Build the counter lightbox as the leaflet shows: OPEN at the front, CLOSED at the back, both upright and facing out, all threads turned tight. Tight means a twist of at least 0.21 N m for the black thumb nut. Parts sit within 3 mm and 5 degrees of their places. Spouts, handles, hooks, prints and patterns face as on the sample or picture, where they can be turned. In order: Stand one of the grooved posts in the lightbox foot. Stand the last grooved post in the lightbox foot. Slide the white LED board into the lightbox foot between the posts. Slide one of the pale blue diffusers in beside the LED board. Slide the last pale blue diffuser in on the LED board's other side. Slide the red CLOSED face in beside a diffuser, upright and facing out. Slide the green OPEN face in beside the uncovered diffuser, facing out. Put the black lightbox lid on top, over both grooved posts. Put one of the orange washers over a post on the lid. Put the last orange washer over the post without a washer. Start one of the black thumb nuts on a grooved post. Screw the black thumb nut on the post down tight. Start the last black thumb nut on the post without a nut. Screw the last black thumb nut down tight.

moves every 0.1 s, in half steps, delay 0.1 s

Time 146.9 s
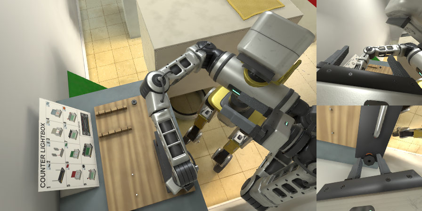C562 R517709273500600500566500575041e494643341 L543609308428506569561553559110e577677261

R500500500500388500500
R500500500500386500500
R500500500500386500500
R498500499500386500500
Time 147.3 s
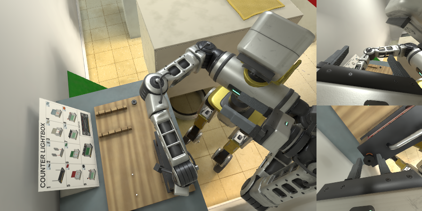C562 R517709273500600500499500600041e494645341 L543609308428506569561553559110e577677261

R500500500500386500500
R500500500500386500500
R500500500500386500500
R500500500500386500500
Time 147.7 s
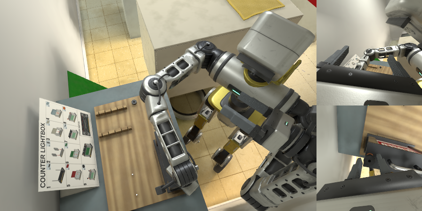C562 R517709273500600500419500558041e493649341 L543609308428506569561553559110e577677261

R500502500500386500500
R500500500500386500500
R500500500500386500500
R500500500500386500500
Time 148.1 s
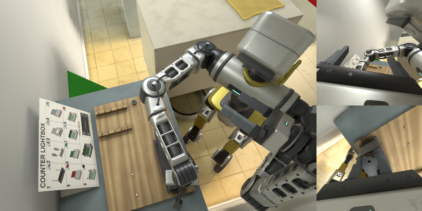C562 R517709273500600500401500489041e492650341 L543609308428506569561553559110e577677261

R500500500500386500500
R500500500500386500500
R500500500500386500500e501498498
R500500500502386501500
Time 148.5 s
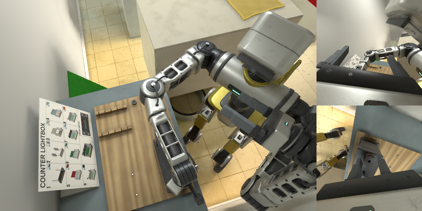C562 R517709273500600500441500419041e492652341 L543609308428506569561553559110e577677261

R500500500500386500500
R502502501500386500500
R500500500500386500500
R500500500502386501500
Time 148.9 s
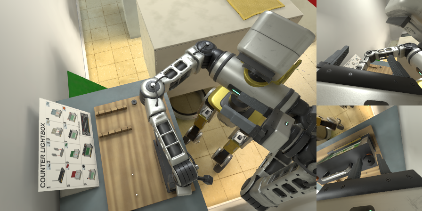C562 R517709273500600500520500402041e492653341 L543609308428506569561553559110e577677261

R500500500502386501500
R500500500500386500500
R500500500501386498500
R500500500501392498500
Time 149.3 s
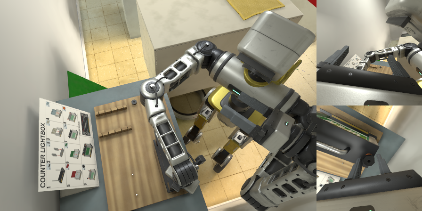C562 R517709273500600500586500449041e492654340 L543609308428506569561553559110e577677261

R500500500500422500500
R500500500500458500500
R500500500500482500500
hold
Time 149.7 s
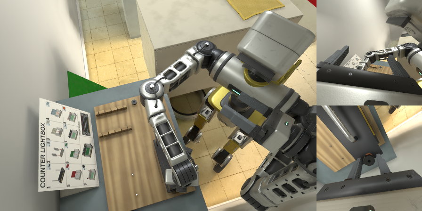C562 R517709273500600500600500496041e492655340 L543609308428506569561553559110e577677261

hold
R500500500500502500460
hold
hold
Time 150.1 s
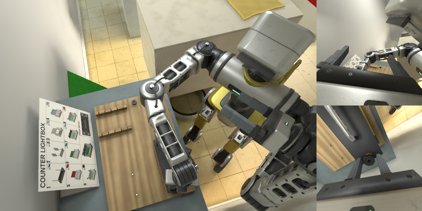C562 R517709273500600500600500496029e492655340 L543609308428506569561553559110e577677261

hold
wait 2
R500500500500546500500
R500500500500592500500
R500500500500612500500
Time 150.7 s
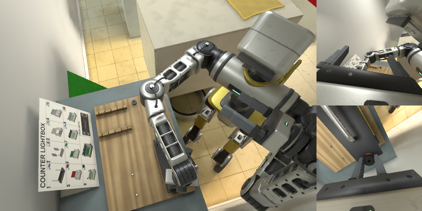C562 R517709273500600500599500484028e492655340 L543609308428506569561553559110e577677261

R500500500500614500500
R500500500500614500500
R500500500500614500500
R500500500500614500500e503486497
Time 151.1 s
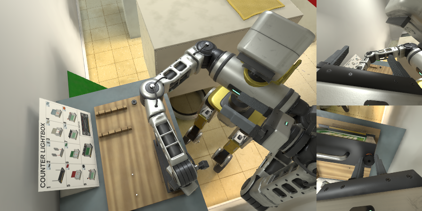C562 R517709273500600500555500417028e492654341 L543609308428506569561553559110e577677261

R500500500500614500500
R500500500500614500500
R500500500500614500500
R500500500500614500500
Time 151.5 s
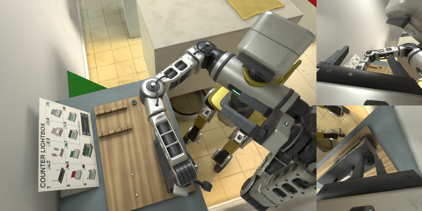C562 R517709273500600500476500403028e492652341 L543609308428506569561553559110e577677261

R501500498500614500500
R501500498500614500500
R501500498500614500500
R500500500500614500500
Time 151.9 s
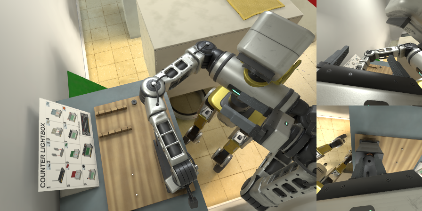C562 R517709273500600500407500462028e492651341 L543609308428506569561553559110e577677261

R500500500500614500500
R500500500500614500500
R501500498500614500500
R501500498500614500500
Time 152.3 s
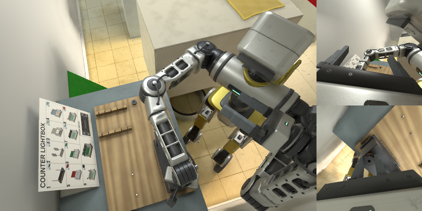C562 R517709273500600500406500534028e492649341 L543609308428506569561553559110e577677261

R500500500500614500500
R500500500500614500500
R500500500500614500500e505484498
R500500500500614500500
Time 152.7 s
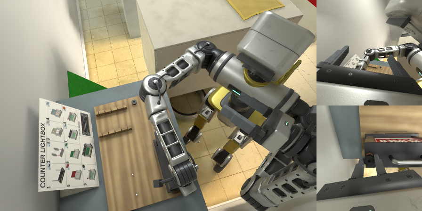C562 R517709273500600500462500592028e493648341 L543609308428506569561553559110e577677261

R500500500500614500500
R500500500500614500500
R500500500500608500500
R500500500500578500500
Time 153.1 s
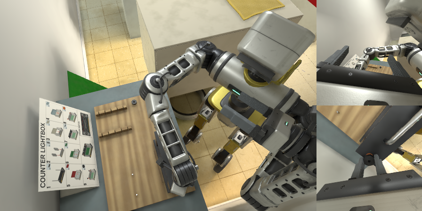C562 R517709273500600500542500591028e494644341 L543609308428506569561553559110e577677261

R500500500500544500512
R500500500500520500500
hold
hold
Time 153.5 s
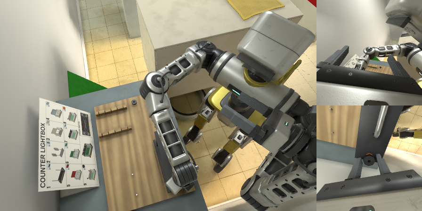C562 R517710273500600500574500567040e494643341 L543609308428506569561553559110e577677261

hold
hold
R500500500500452500500
R500500500500406500500
R500500500502388501500
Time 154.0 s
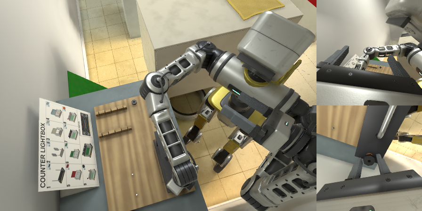C562 R517709273500600500557500582040e494644341 L543609308428506569561553559110e577677261

R500500500502388501500
R500500500500386500500
R500500500500386500500
R500502500500386500500
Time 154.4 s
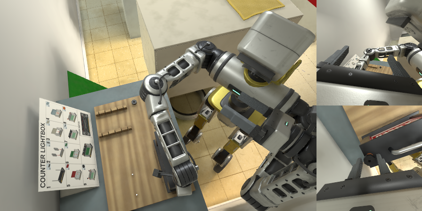C562 R517709273500600500479500598040e493647341 L543609308428506569561553559110e577677261

R500500500500386500500
R500500500500386500500
R500500500500386500500
R500500500500386500500
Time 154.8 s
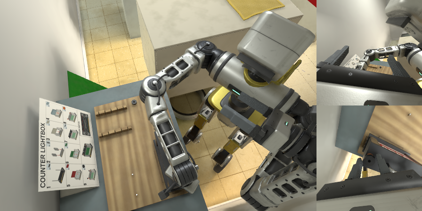C562 R517709273500600500413500550040e493649341 L543609308428506569561553559110e577677261

R500500500500386500500
R500500500502386501500
R500500500502386501500
R501500498500386500500e500500500
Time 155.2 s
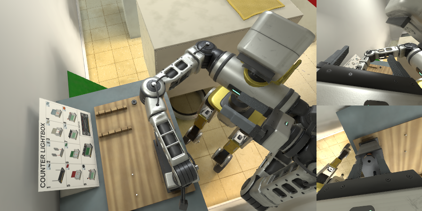C562 R517709273499600500405500469040e492651341 L543609308428506569561553559110e577677261

R500500500501386498500
R500500500500386500500
R500500500500386500500
R500500500500386500500
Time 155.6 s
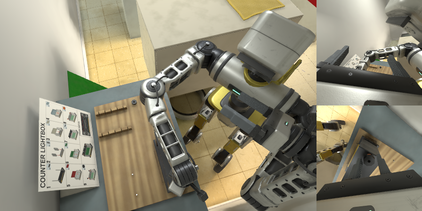C562 R517709273500600500469500405040e492652340 L543609308428506569561553559110e577677261

R500500500500386500500
R500500500500386500500
R500500500502386501500
R500500500502386501500
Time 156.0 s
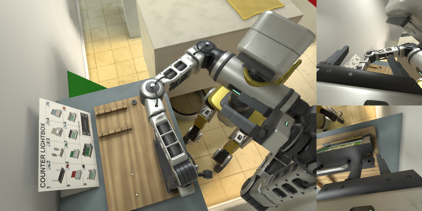C562 R517709273500600500540500408040e492654341 L543609308428506569561553559110e577677261

R500500500500386500500
R500500500500386500500
R499502502500392500500
R500502500502422501500
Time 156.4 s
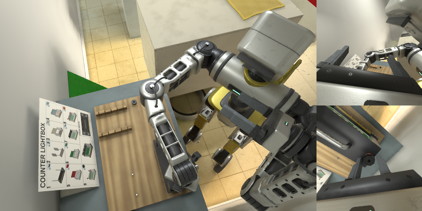C562 R517709273500600500595500467040e492655340 L543609308428506569561553559110e577677261

R500500500502456501500
R500498500500480500500
hold
hold
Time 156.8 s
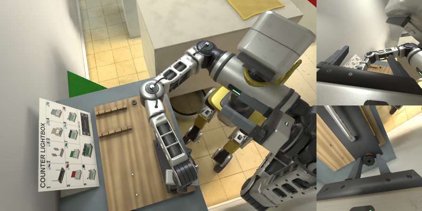C562 R517709273500600500600500497040e492655340 L543609308428506569561553559110e577677261

R501500498500502500460
hold
R500500500
hold
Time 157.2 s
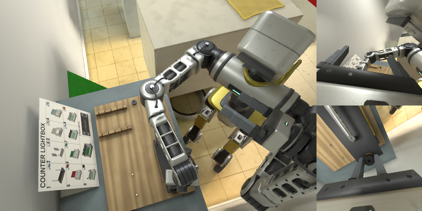C562 R517709273500600500600500497028e492655340 L543609308428506569561553559110e577677261

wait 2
R500500500500546500500
R500500500500592500500
R500500500500612500500
R500500500500614500500
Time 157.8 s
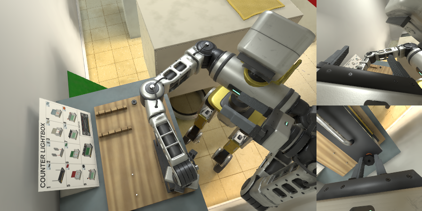C562 R517709273500600500594501465028e492655340 L543609308428506569561553559110e577677261

R500500500500614500500e502488501
R500500500500614500500
R500500500500614500500
R500500500499614502500
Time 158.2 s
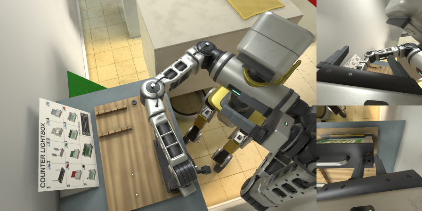C562 R517710273500600501527501404028e492653340 L543609308428506569561553559110e577677261

R500500500499614502500
R501500498499614502500
R501500498499614502500
R501500498499614502500
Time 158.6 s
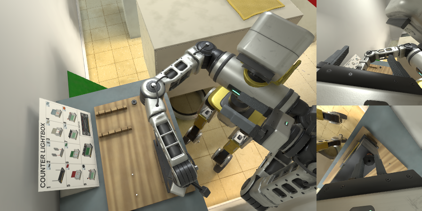C562 R517710273500600501456501410028e492652340 L543609308428506569561553559110e577677261

R501500498499614502500
R501500498499614502500
R501500498499614502500
R501500498499614502500
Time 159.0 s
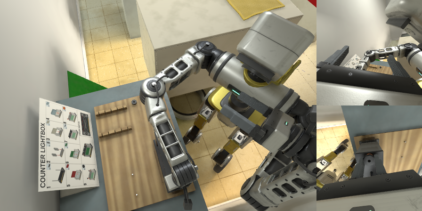C562 R517710273501600501404501472028e492651341 L543609308428506569561553559110e577677261

R501500498499614502500
R499500497499614502500
R499500497499614502500
R499500497501614503500e507480499
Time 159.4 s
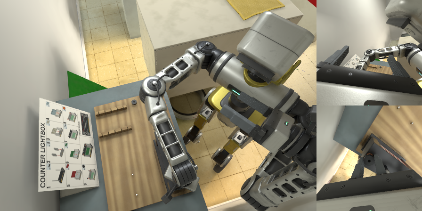C562 R517710273501600500421500561028e492649341 L543609308428506569561553559110e577677261

R499502497501614503500
R498502499501614503500
R498502499502614501500
R498502499502614501500
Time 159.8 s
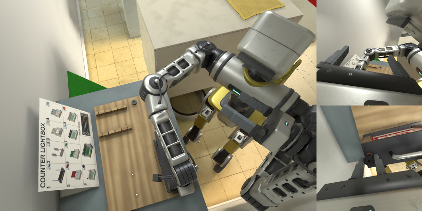C562 R517710273500600500481500598028e493646341 L543609308428506569561554559110e577677261

R498502499502614501500
R498502499500608500500
R498502499500580500500
R500500500502548501500
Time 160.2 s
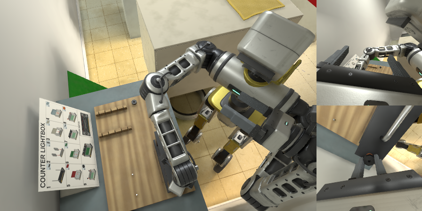C562 R517710273500600500558500582028e494644341 L543609308428506569561553559110e577677261

R500500500502522501500
hold
hold
R500500500500504500517
hold
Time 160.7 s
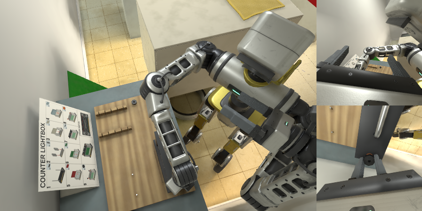C562 R517710273500600500573500569028e494643340 L543609308428506569561553559110e577677261

hold
hold
hold
hold
hold
